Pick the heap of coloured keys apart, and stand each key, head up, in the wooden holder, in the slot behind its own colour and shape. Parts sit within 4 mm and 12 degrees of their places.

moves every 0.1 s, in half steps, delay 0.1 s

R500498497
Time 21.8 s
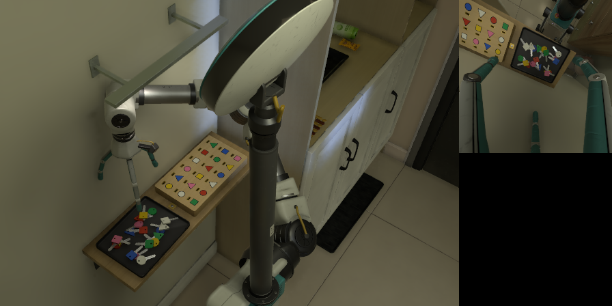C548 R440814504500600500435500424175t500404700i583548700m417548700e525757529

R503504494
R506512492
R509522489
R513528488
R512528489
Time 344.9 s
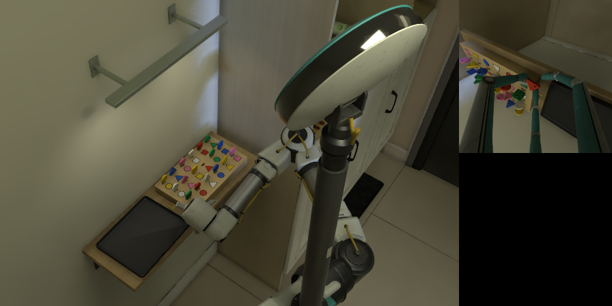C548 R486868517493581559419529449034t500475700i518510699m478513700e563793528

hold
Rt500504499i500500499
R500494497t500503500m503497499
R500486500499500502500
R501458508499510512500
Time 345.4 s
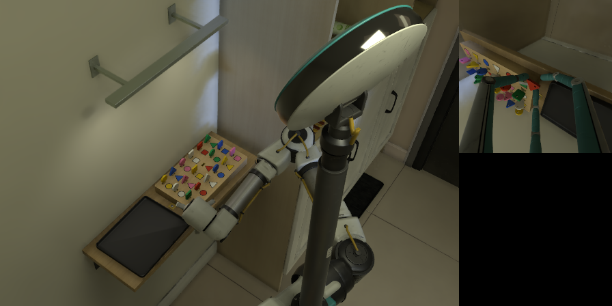C548 R486868517493581558419529449032t500477699i517510699m479513700e563793528

R503432522498522526500
R507420545496544549500
R510424564491564570500
R512438585485578585500e611528524
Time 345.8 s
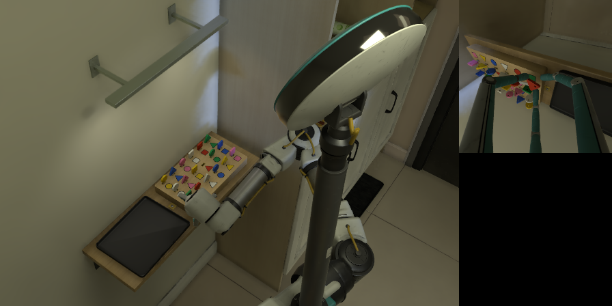C548 R486859520489580558411517459032t500477700i516510699m479513700e569791529

R512448598480582592500e618542522
R513456611476582594500e620550516
R514466617473582594500e621564511
R515476622469580594500e614568504
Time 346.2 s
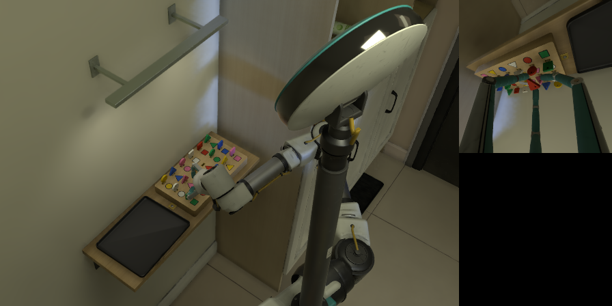C548 R487850536475578558406467504032t500477700i516510699m479513700e588797533

R514486619463578594500e611568497
R514496612459576594500e600568492
R513506604456574594500e589566486
R512516585451570593500e582568483
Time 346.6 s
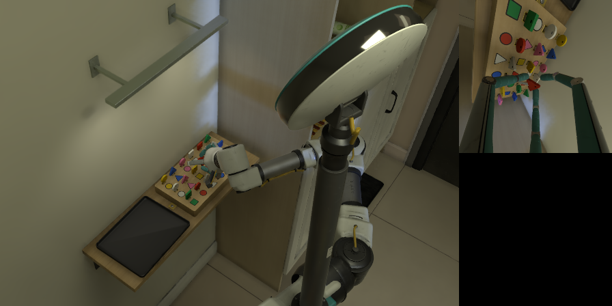C548 R488847557461572557449431552032t500477700i516510699m479513700e605807533

R510524567451564588500e574564480
R509530542462548566500
R505530521475530541500
R499524504
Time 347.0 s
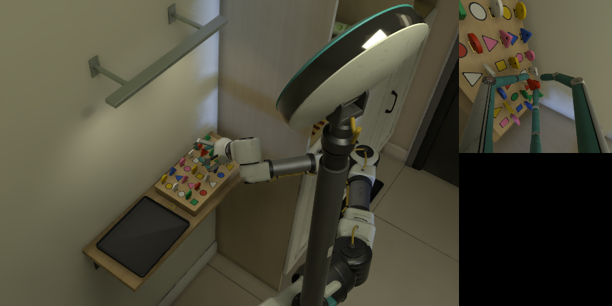C548 R489851570448565556509439579032t500477700i516510699m479513700e617818530

R497514500
hold
R500502497
hold
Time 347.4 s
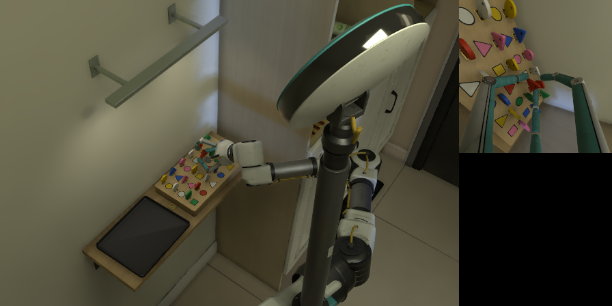C548 R489854571446563555518445581032t500477700i516510699m479513700e618821529

hold
hold
R501496496499500502500t500503499m503496499
R499498494496502502500t500504499i499499500
R499506494496502502500m503495499
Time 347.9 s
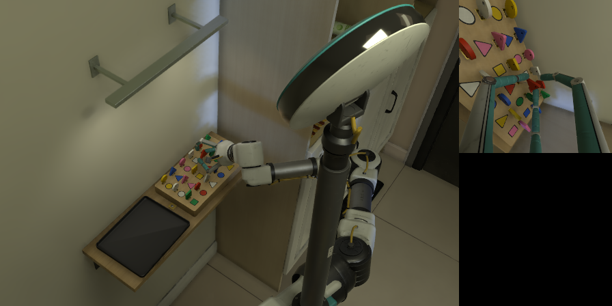C548 R489854571446563555518445581032t500477700i516510699m479513700e619821529

R499512494
R501512496
hold
Rm504496499
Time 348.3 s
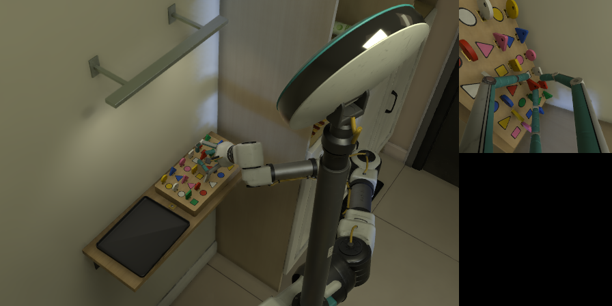C548 R489856571446564555520446582031t500477699i515509699m479512700e619822529

R500498497
hold
hold
R500498497
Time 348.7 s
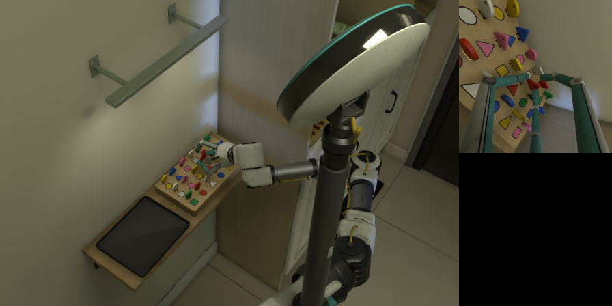C548 R489856571446564555520446582030t500477699i515509699m479513700e619822529

R499500494501500498500
R496502492503502490500
R493504490505504479500
R488506489504506471500
R487508488504508468500
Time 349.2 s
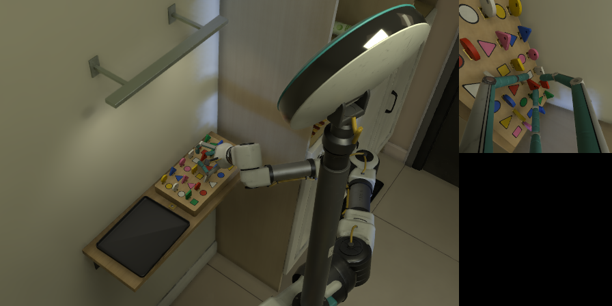C548 R489857570449566556518444581030t500477699i515509699m479513700e616822530

R490512490500508473500
R495512494495508479500
R498512496493506485500e474488505
R498508499494504491500
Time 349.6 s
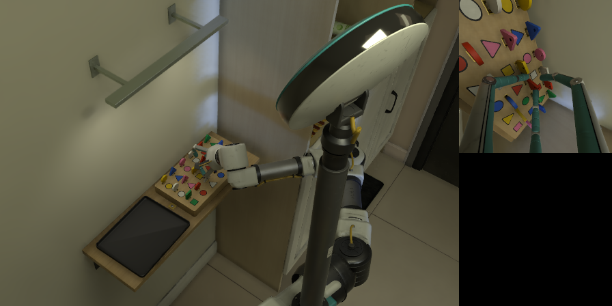C548 R488860569463573558512442580030t500477699i515509699m479513700e605820532

hold
R500502497
hold
hold
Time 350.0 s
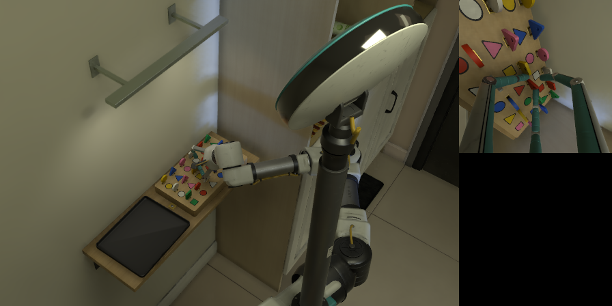C548 R488862569467575557511443582030t500478699i515509699m480512700e603818533

hold
R501496498t500502500m502496499
Rt500501500m501499500
R502492497t500499500m499500500
R504486495t500499500i501501500m499501500
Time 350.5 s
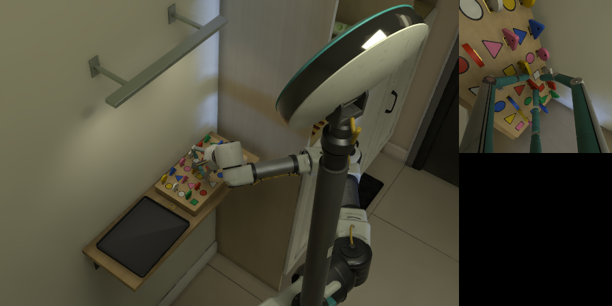C548 R488862569467575556511444582030t500478699i515509699m480513700e603818533

R507470490t500498500i502501500m498501500
R510452483t500497500i503502500m498501500
R513430465498496506500t500495500i507504500m496502500
R517412450495490514500t500499500i505503501m499500500
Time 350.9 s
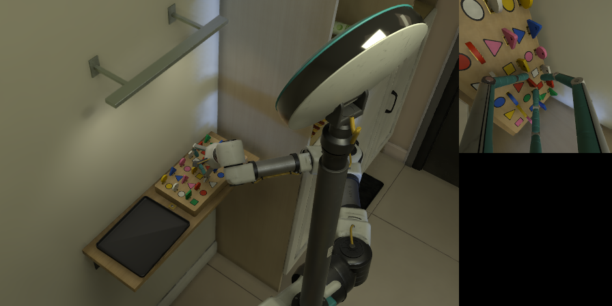C548 R490858568467575557511444582034t500475700i517510699m478514700e604817533

R518408434491484518500t500495500i508505501m495502500e562470491
R517414423489480522500t500490500i511506501m492504500e571474488
R514430423489480522500t500486500i513508500m488506500
R508448434490482520500
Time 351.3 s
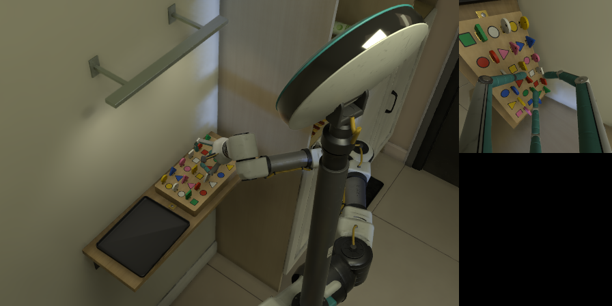C548 R492842557453574549509449585056t500465700i529517700m470518700e614812531

R506464455493486517500i505503500
R503478472
R502490487496494505500
hold
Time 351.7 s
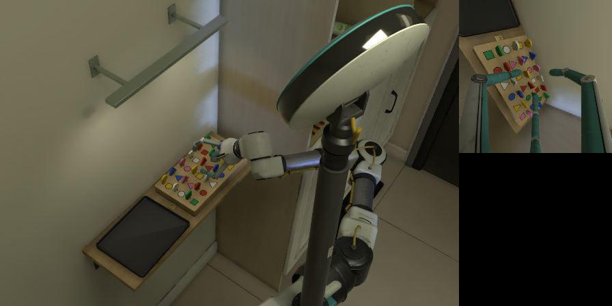C548 R493836549444571543507453588071t500458700i536521700m464521700e620811530

R500496497
hold
hold
hold
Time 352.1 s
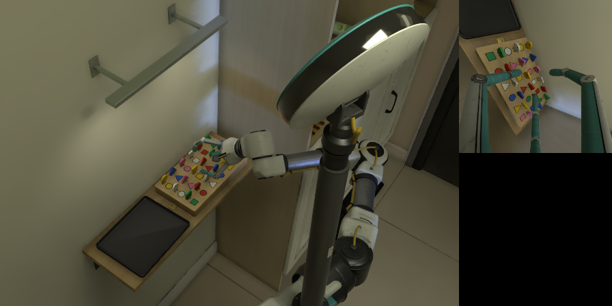C548 R492836549443571541506454588071t500458700i536521700m464521700e620811529

hold
hold
hold
hold
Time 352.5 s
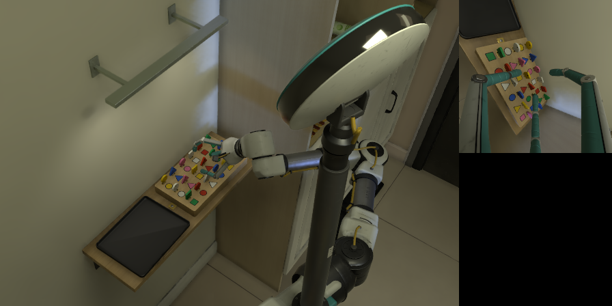C548 R493836549443571541507454588071t500458700i536521700m464521700e620811529

hold
hold
hold
hold
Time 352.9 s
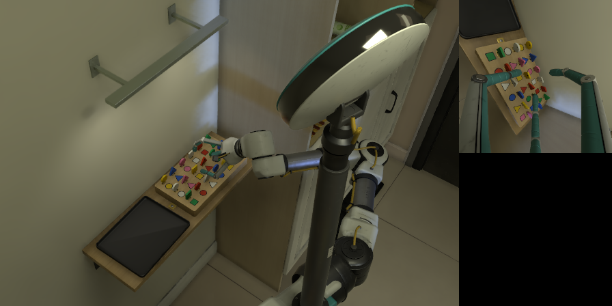C548 R492836549443571541507454588071t500458700i536521700m464521700e620811529

done
